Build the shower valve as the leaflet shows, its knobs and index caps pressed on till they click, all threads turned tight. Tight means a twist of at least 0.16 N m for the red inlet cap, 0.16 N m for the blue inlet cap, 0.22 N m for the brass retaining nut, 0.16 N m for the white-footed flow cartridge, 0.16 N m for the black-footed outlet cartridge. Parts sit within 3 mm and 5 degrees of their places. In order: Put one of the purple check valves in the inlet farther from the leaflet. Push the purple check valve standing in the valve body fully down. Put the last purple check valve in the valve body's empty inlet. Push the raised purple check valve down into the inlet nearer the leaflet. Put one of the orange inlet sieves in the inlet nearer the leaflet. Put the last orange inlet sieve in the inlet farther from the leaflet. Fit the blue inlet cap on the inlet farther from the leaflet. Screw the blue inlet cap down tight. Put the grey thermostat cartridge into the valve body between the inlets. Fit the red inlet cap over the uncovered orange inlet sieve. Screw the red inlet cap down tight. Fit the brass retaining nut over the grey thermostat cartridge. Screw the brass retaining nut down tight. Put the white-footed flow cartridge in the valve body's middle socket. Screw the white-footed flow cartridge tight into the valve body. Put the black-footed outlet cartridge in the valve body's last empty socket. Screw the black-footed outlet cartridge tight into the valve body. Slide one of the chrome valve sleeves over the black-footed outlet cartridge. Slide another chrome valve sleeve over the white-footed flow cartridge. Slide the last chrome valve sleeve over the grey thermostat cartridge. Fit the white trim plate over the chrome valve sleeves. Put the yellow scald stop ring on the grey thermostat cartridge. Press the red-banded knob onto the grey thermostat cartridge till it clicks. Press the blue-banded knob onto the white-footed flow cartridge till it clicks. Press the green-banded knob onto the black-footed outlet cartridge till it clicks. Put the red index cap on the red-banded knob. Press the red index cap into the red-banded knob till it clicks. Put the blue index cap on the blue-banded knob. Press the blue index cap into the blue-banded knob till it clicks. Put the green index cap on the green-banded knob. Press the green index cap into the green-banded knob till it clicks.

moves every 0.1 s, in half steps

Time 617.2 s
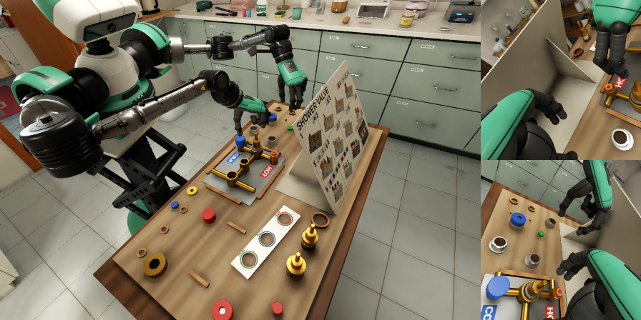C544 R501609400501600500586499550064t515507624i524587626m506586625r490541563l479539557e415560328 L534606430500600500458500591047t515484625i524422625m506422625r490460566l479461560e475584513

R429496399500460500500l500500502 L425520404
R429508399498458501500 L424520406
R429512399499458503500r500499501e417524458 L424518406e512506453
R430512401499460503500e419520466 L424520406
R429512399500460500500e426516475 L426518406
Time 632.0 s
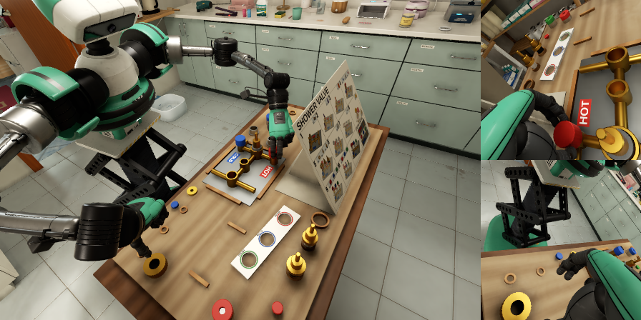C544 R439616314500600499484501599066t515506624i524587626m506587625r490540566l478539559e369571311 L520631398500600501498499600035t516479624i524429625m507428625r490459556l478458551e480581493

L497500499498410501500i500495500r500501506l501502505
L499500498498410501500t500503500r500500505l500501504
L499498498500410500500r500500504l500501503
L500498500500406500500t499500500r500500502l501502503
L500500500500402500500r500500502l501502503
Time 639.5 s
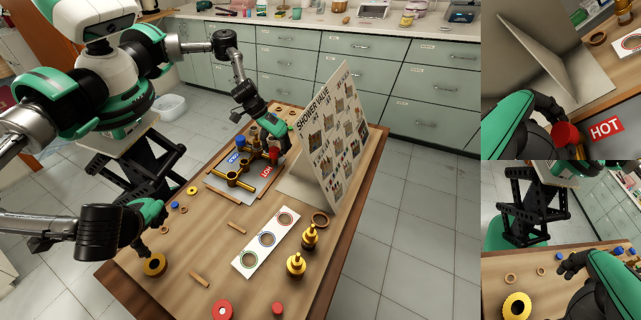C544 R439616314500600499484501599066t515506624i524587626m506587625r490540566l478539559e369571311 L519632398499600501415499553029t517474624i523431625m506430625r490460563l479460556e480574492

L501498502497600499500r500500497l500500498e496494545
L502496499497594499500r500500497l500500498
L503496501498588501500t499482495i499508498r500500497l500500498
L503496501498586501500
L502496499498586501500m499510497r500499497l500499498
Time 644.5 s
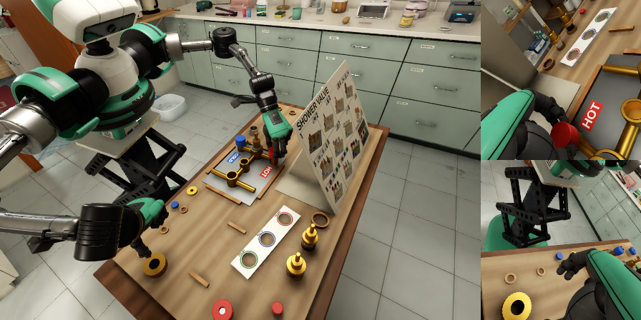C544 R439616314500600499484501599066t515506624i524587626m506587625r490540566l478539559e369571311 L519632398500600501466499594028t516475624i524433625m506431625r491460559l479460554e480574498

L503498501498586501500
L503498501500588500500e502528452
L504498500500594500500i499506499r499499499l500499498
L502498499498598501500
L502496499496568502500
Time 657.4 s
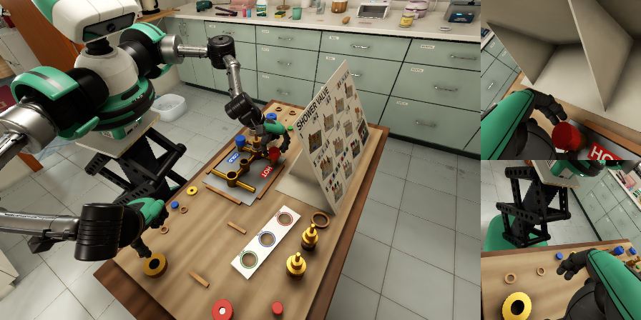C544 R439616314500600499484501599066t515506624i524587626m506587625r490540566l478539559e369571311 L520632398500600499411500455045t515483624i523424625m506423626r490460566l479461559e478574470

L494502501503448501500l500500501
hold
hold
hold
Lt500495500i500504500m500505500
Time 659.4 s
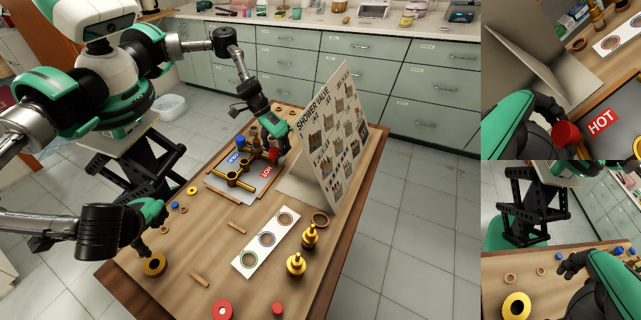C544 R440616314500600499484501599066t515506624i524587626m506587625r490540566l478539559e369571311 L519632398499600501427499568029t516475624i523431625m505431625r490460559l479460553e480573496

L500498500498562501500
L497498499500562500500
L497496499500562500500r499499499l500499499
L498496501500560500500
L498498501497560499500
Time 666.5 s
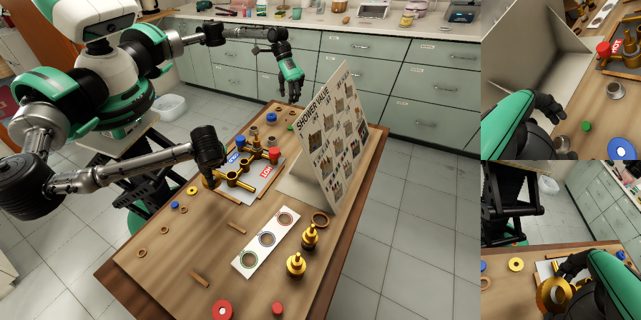C544 R472619361499600499483501599048t515515624i524579625m506578625r490542557l478541552e401571318 L537615455501600500458500591047t515485624i523423625m506422625r490460566l479461559e466573532

R570464599e581486548
R570462599501502497500e581484555
R570464599e578484563
R570464599e580482576
R570470599e573482584
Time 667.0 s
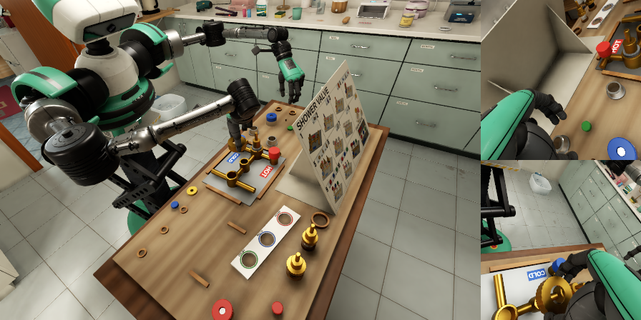C544 R489610385500600499484501599048t515515624i524579625m506578625r490542556l478542551e423567335 L537615455501600500458500591047t515485624i523423625m506422625r490460566l479461559e466573532

R564484593e565488586
R558500580e551498581
R539518554e535508558
R521530527e515514528
R508524507e502510508
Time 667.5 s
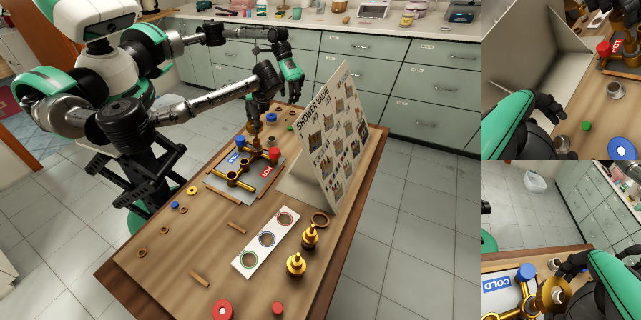C544 R504610405500600499484501599048t515515624i524579625m506578625r490542556l478542551e435567353 L538615455500600500458500591047t515485624i523423625m506422625r490460566l479461559e466573532

hold
hold
hold
R502504499
R502508499497502499500
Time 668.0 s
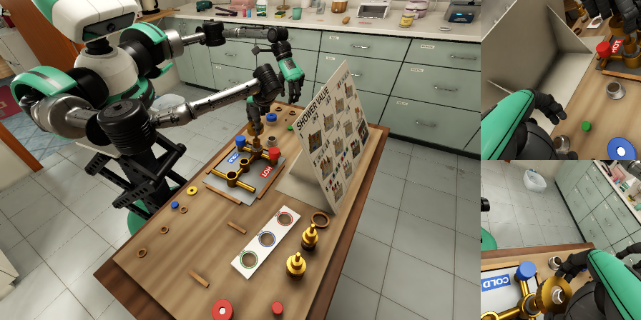C544 R505613406501600499484501599048t515515624i524579625m506578625r490542556l478542551e435568353 L537615455501600500458500591047t515485624i523423625m506422625r490460566l479461559e466573532

R499514498
R499518498
R499528498
R500534500
R498532501
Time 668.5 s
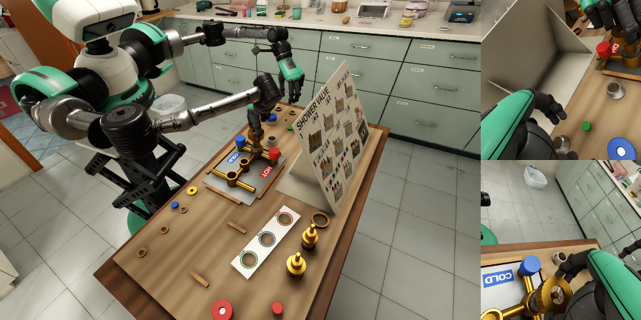C544 R505619405501600498485502599048t515515624i524579625m506578625r490542556l478542551e435571353 L537615455501600500458500591047t515485624i523423625m506422625r490460566l479461559e466573532

R498524501
R500526500
R500532500
R500534500
R498534501
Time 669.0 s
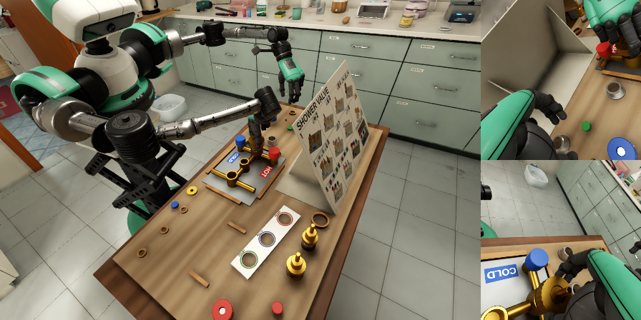C544 R505627405501600498485502599048t515515624i524579625m506578625r490542556l478542551e435575353 L537615455501600500458500591047t515485624i523423625m506422625r490460566l479461559e466573532

R500528500e501508502
R498520501e501504502
R500508500e500502500
hold
hold
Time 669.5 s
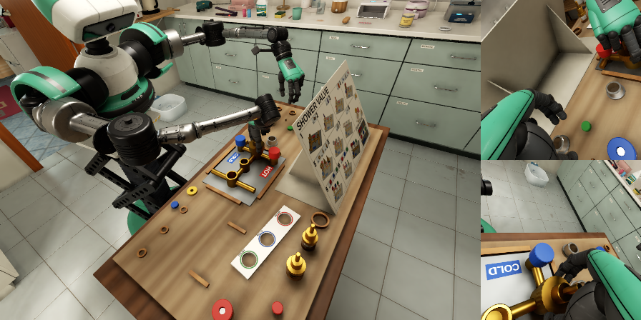C544 R505632406501600498485502599048t515515624i524579625m506578625r490542556l478542551e435577353 L537615455501600500458500591047t515485624i523423625m506422625r490460566l479461559e466573532

hold
R499502498500540500500t502523496r500501499
R499502498500584500500e458484423
R499502498502602499500
R500502500502602499500e460444444
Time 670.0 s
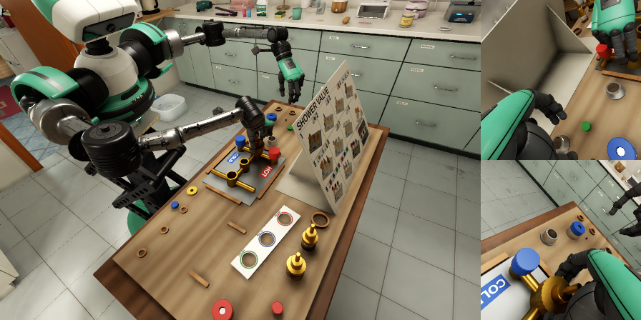C544 R505632405500600497540502592048t515515624i524579625m507578625r490543556l478542551e429573342 L537615455501600500458500591047t515485624i523423625m506422625r490460566l479461559e466573532

R500502500502592499500
R500502500502580499500e487426493
R500502500502572499500
R500502500502570499500e498454510
R498502501502570499500e502496504
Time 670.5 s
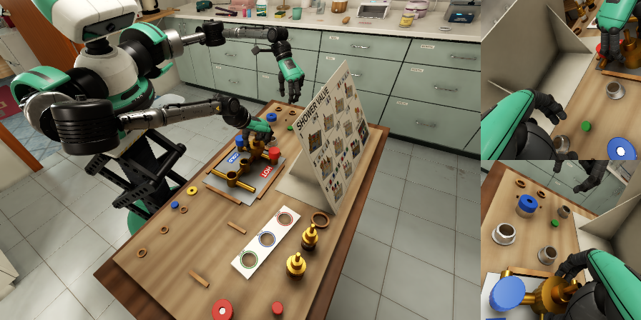C544 R504632406499600499590501544048t515515624i524579625m507578625r490543555l478542551e425557339 L537615455501600500458500591047t515485624i523423625m506422625r490460566l479461559e466573532

R500502500500576500500e510524506
R500502500500588500500
R501502502500598500500
R501502502499602498500e542502564
R501502502499604498500
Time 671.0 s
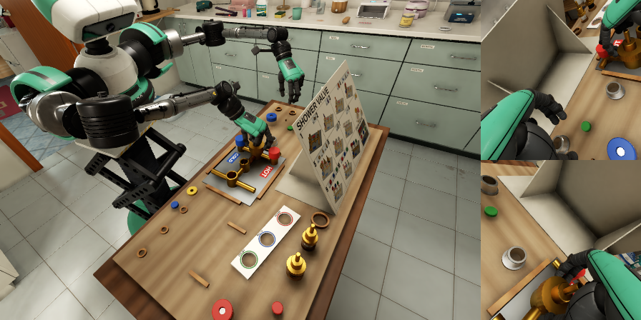C544 R504632406500600501593501462048t514515624i524578625m507578625r490543555l478542551e431559347 L537615455501600500458500591047t515485624i523423625m506422625r490460566l479461559e466573532

R502500499500604500500t504523496i498488499m500489498e543508582
R502500499501604502500
R500502500498604501500
R501500502498604501500e529548586
R503500501500604500500e523568583
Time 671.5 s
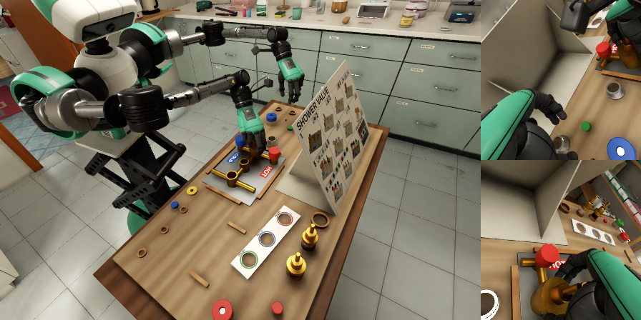C544 R505632406501600501532501405048t514514625i523578626m506578625r490543555l478542551e440566368 L537615455501600500458500591047t515485624i523423625m506422625r490460566l479461559e466573532

R500502500501592502500
R500502500501554502500
Rt506524495i499489498
hold
hold
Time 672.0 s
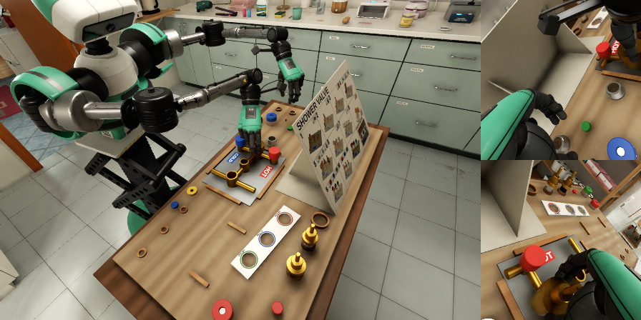C544 R505632406501600501490501400048t514515624i523578626m506578625r490543555l478542551e442573378 L537614455501600500458500591047t515485624i523423625m506422625r490460566l479461559e466573532

R501500502498500501500t504516498i499493499m500493499
R501498502496494502500t501504500i500498500m500498500
R501498502498458501500t499499500i500501500m500501500
R502498499501420502500t499498500i500501500m500501500
R500498500501402502500t500498500i500501500m500501500
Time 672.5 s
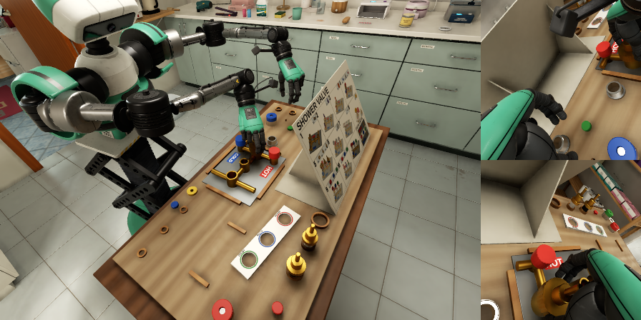C544 R505632406501600500520499402052t514512624i523580626m506580626r490543555l478542551e441571371 L538615455500600500458500591047t515485624i523423625m506422625r490460566l479461559e466573532

R497500499500398500500t500498500i500502500m500502500
R496500500498396501500t500496500i500504500m500504500r500499502l500499501
R498498501498396501500t501497500r500498506l501498505
R498500501501398502500t501499500r500499504l500499503
R499500498501398502500r500497504l501499505
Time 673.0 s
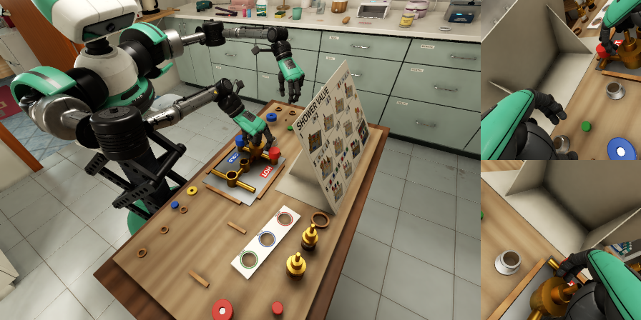C544 R504632406500600499594500467059t515509624i523584626m506582626r490541560l478540554e433568348 L537614455501600500458500591047t515485624i523423625m506422625r490460566l479461559e466573532

R500502500501398502500m501502500r500499505l501499504e456502433
R500502500503398501500
R500500500502406499500t500501500r500501503l500499502
R501498497502414499500r500500502l500500501e478506475
R501498497500418500500l500500501
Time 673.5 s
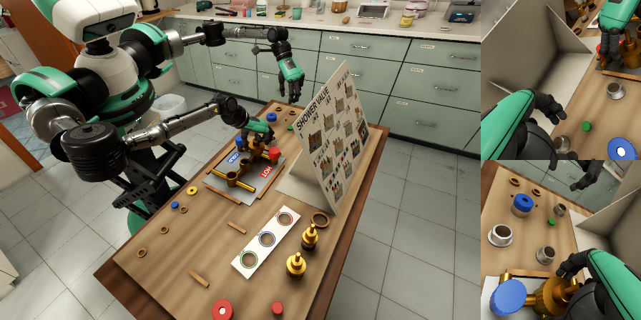C544 R504632406501600499586500551059t515510624i523584626m506584626r490540566l479539559e424569336 L537614455501600500458500591047t515485624i523423625m506422625r490460566l479461559e466573532

R502498499501418502500r500500501
R502500499501418502500
R502500499502412499500
R500500500500404500500
R500500500500400500500
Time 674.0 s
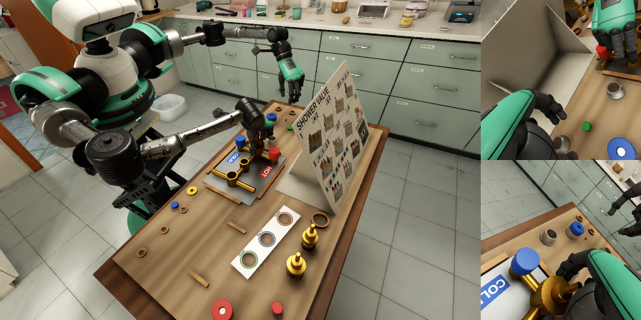C544 R505632405500600499523501597059t515510624i523584626m506584626r490540566l479539559e428579341 L537615455501600500458500591047t515485624i523423625m506422625r490460566l479461559e466573532

R499498503500402500500e551508584
R499498503502434499500
R498498501500474500500
hold
hold
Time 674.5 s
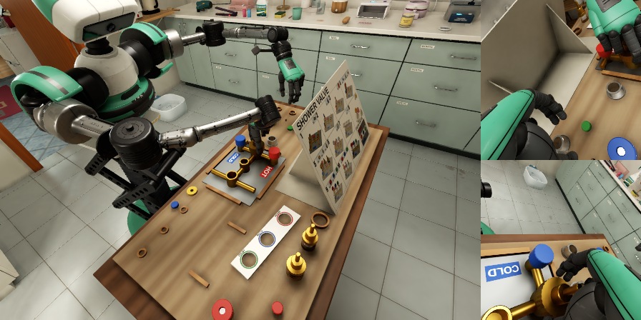C544 R504632406500600500485500599059t515510624i523584626m506584626r490540566l479539559e435580353 L537615455501600500458500591047t515485624i523423625m506422625r490460566l479461559e466573532

hold
hold
R503500501
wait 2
R500500500
hold
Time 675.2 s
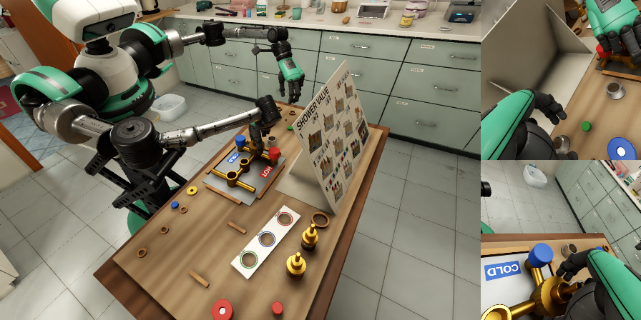C544 R505632406500600499485501599059t515510624i523584626m506584626r490540566l479539559e435580354 L537615455501600500458500591047t515485624i523423625m506422625r490460566l479461559e466573532

hold
Rt500505500i500496500m500495500
hold
Ri500496500m500495500
R500500500500508500500t500499500i500495500m500494500
R500500500500542500500i501500500
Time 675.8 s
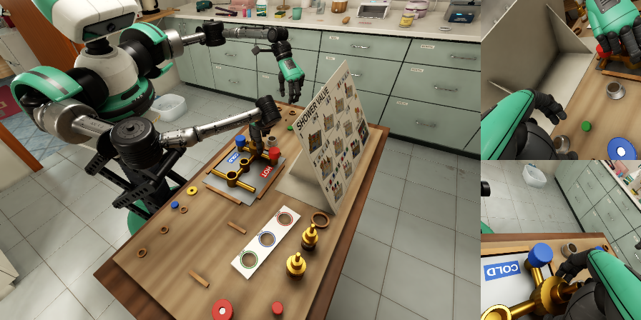C544 R505632406500600499487501599052t515512625i523580626m506579626r490540566l479539559e435580353 L537615455501600500458500591047t515485624i523423625m506422625r490460566l479461559e466573532

R499500498500578500500t501507499i500498499m500498499r500500499e458492425
R498500496500596500500t502516498i500496499m500496498r500500497l500500497
R498498496502598499500t502522497i499492499m500492497l501500497
R498496501502592499500t502519497i499491499r500500497
R497496504501584497500t502519497i499489499m499489498r500500497l501501498e483448475
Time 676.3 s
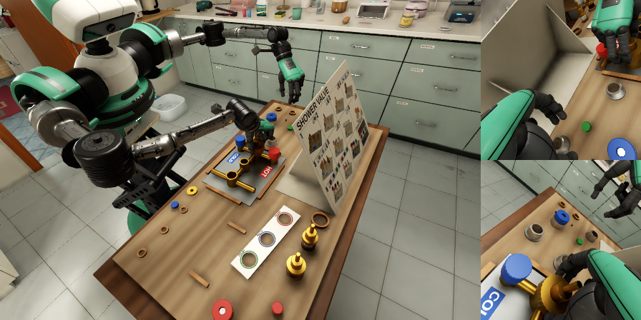C544 R505633405500600499561501579049t514515624i524579625m507578625r490540563l479539557e425575337 L537615455500600500458500591047t515485624i523423625m506422625r490460566l479461559e466573532

R499496503501580497500r500500497l501500498e493458490
R499496503502582499500r500500497l500500498
R499496503502584499500t504520497r500500497l500500498
R499496503500590500500
R500496504500598500500r500501498l500501498
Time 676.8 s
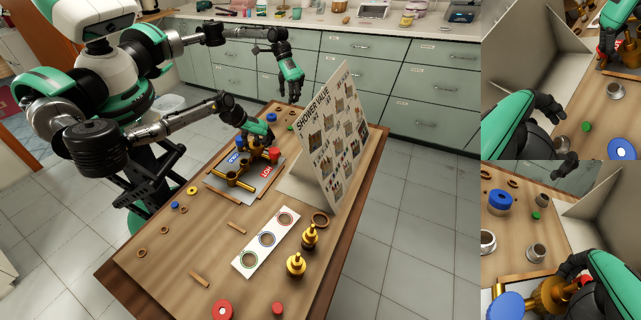C544 R505632405499600500599501515049t514514624i524578625m505577626r491540559l479540553e426568338 L537615455501600500458500591047t515485624i523423625m506422625r490460566l479461559e466573532

R502496504499602498500e542496559
R502496504499604498500
R502496504497604499500i499491499r499501499l500501499
R503498501500604500500e543510586
R504496503500582500500t507520497m500490497r499501499l500501499
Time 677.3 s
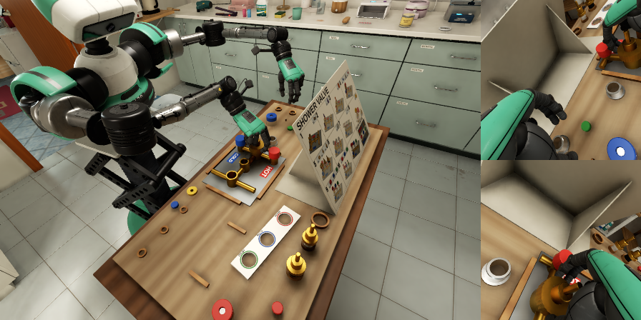C544 R504632406500600500577500436049t512514624i524578625m506578626r490541557l478541552e437569356 L537615455501600500458500591047t515485624i523423625m506422625r490460566l479461559e466573532

R504496503498554501500
R504496503498540501500
R504496503500536500500r500501499
R504496503499534498500
R504496503499536498500 L501500502
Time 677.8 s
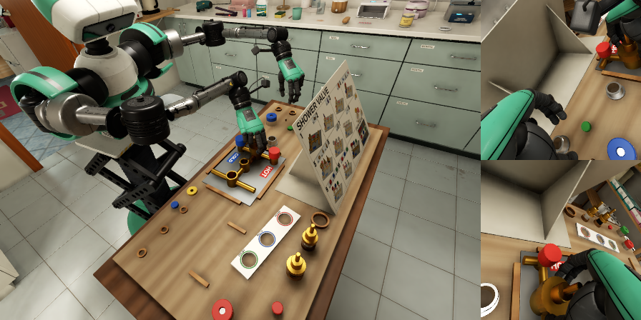C544 R504632406500600500537499407049t513514624i524578626m505577626r490542556l478542551e440572366 L537615455501600500458500591047t515485624i523423625m506422625r490460566l479461559e466573532

R505496502500558500500
R505496502500582500500e511514578
R504496503500566500500
Rt507521497r500501500
R504496500500506500500
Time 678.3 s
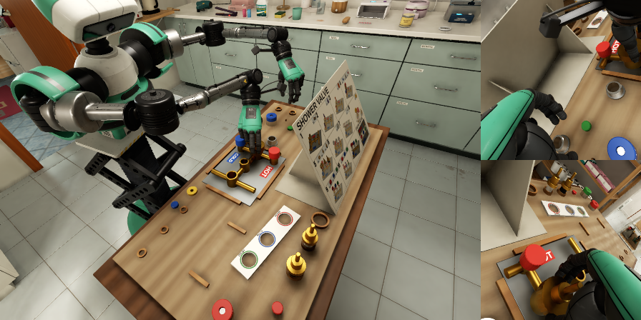C544 R504632406500600499491500400049t513514624i524578626m505578626r490542556l478542551e442575378 L537615456501600500458500591047t515485624i523423625m506422625r490460566l479461559e466573532

hold
hold
R501500502
hold
hold
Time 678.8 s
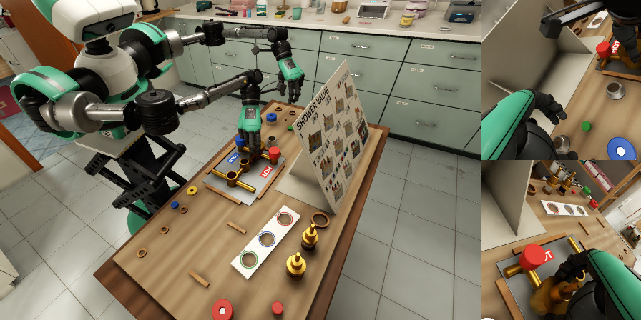C544 R504632406500600499490499400049t514515624i524579626m505578626r490543556l478542551e442575378 L537614455501600500458500591047t515485624i523423625m506422625r490460566l479461559e466573532

hold
Rt506519497
R504498500t503509499i499495499m500495499
R506496499500492500500t499500500i500501500m500500501
R506496499500458500500t500499500m500501500
R504496500500422500500t501499500i500502500m500502500
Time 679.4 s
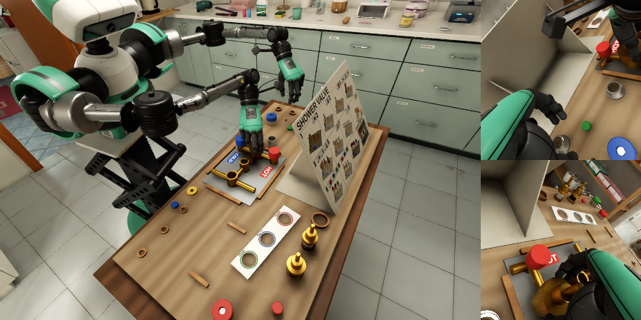C544 R505632406501600499503499400052t514513624i523580626m505580626r490543556l478542551e442574375 L537615455501600500458500591047t515485624i523423625m506422625r490460566l479461559e466573532

R500498500500402500500t501498500i500502500m500502499e482472413
R497498499500398500500t500497500i500504500m500503499
R497500499500398500500t500496500r500500503l500500502
R497500499500398500500t500498500m501502500r500498506l500499503e465482415
R500500500500398500500r500499504l500499503
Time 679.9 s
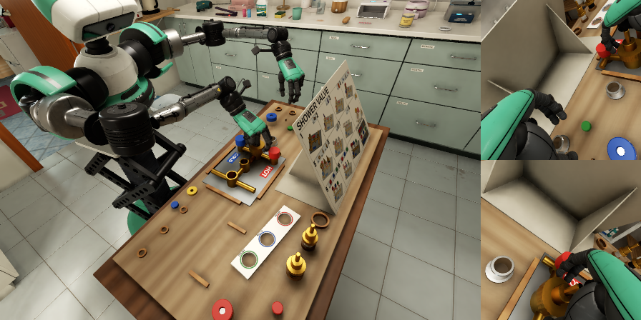C544 R505632406501600499586499450058t515509624i524584626m505581625r490542560l478541553e435568352 L537615455501600500458500591047t515485624i523423625m506422625r490460566l479461559e466573532

R500498500500398500500t500501500r500497504l501498505e457490426
R502502499501396502500m502504500r500499504
R504502498501398502500m501502500r500498503l501499504
R502500499502406499500r500500502l500500502e473498465
R501498497502414499500r500500502
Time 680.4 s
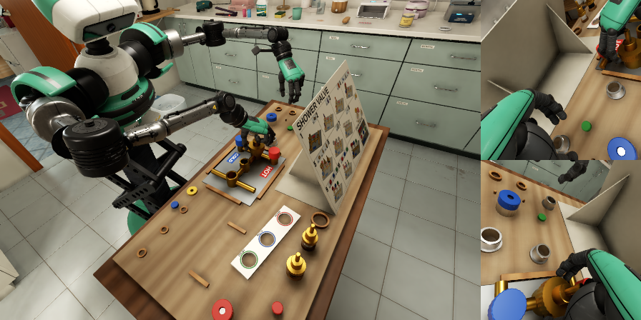C544 R505632406501600499593500538059t515510624i524584626m507584625r490540565l479539559e425567337 L537615455500600500458500591047t515485624i523423625m506422625r490460566l479461559e466573532

R502496499502420499500l500500501
R502498499501422502500m500499500
R502498499501420502500
R502500499501412502500
R502500499500402500500
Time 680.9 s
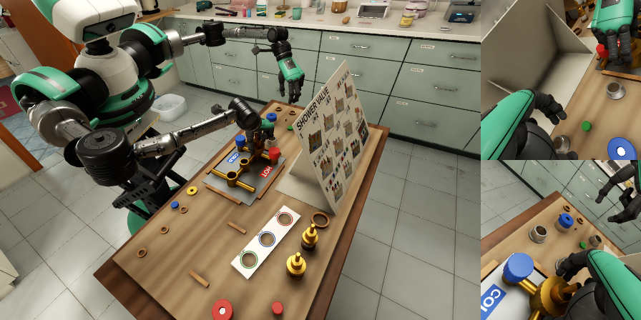C544 R505632405500600499541501591059t515510624i524584626m507584625r490540566l479539560e426576339 L537615455501600500458500591047t515485624i523423625m506422625r490460566l479461559e466573532

R500500500500396500500
R498500501502400499500
R499498503502434499500
hold
hold
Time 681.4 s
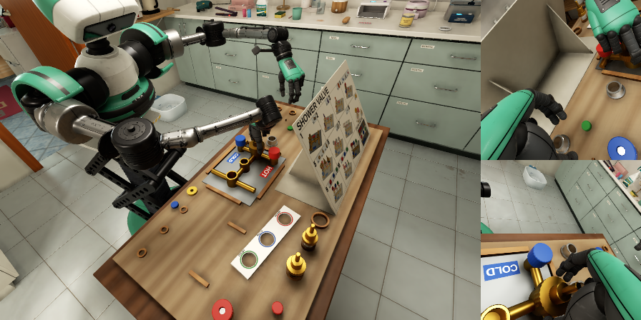C544 R505632406500600500485500599059t515510624i524584626m507584625r490540566l479539560e435581354 L538615456501600500458500591047t515485624i523423625m506422625r490460566l479461559e466573532

hold
hold
hold
R498500501t500505500i500496500m500495500
R497500499497500499500
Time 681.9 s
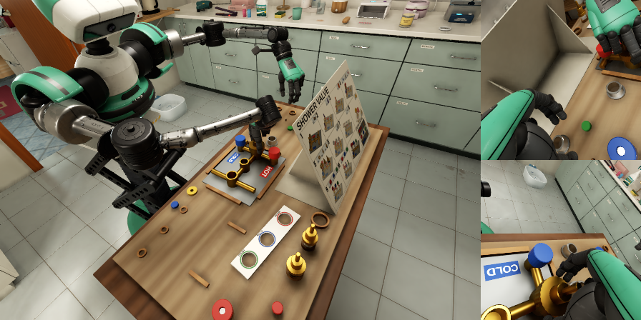C544 R505632406500600500485500599057t515511624i524583626m507583625r490540566l479539560e435581354 L538615455500600500458500591047t515485624i523423625m506422625r490460566l479461559e466573532

Rt500505500i500495500m500495500
R500500500500508500500t500499500i500495500m500498500e495492491
R500500500500542500500t501500500i500500499m500499500
R499500498499578498500t501508499i500498499m500497499r500500499l500500499
R498498496501594497500t501516498i499495499m499494498r500500497l500500497
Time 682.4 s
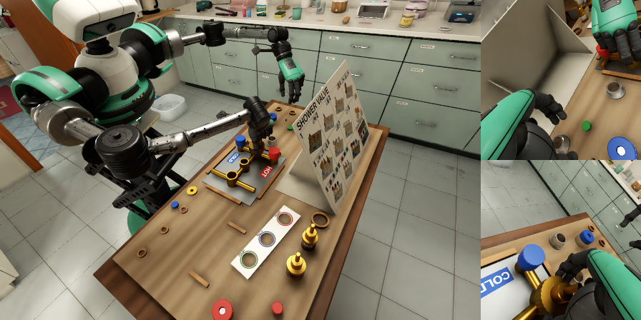C544 R505633406501600498522502597051t514513624i524580625m507579625r490540566l478539559e431579346 L538615455500600500458500591047t515485624i523423625m506422625r490460566l479461559e466573532

R497498499502596499500t502520497i499492500m499491498l501500497e459464438
R498498501502592499500i499491500m499490498r500500497
R499496503502584499500t502519497i499489499m500488497r500500497l501501498
R499496503501580497500l501500498e494466492
R499498503501582497500m500489498r500500497l500500498
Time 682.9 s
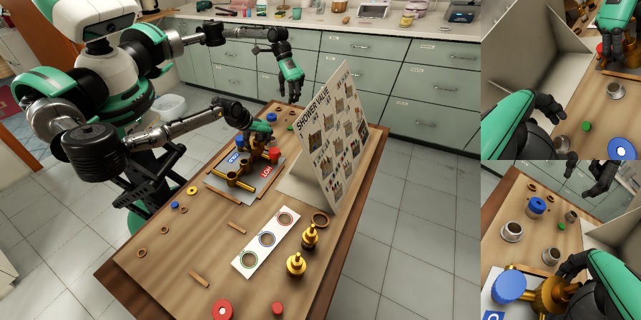C544 R505633405500600499585501552049t514515624i523579625m506578625r490540561l479540555e424569336 L538615455500600500458500591047t515485624i523423625m506422625r490460566l479461559e466573532

R499496503501584497500r500500497l500500498
R499496503500590500500
R501496502499596498500r500501498l500501498
R502496504499602498500e541498557
R502496504499604498500
